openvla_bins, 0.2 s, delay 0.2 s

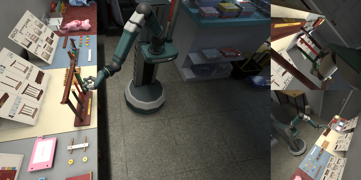R -310 -31 746, -98 10 -19, 19 80 -57, 0, tips 18 34 106, 19 53 108, 7 45 65. Base. Camera 1576, 4 -60 -80

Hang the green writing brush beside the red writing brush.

125 129 129 128 128 128 0 128 128 128 128 128 128 128 128 128 128 128 128
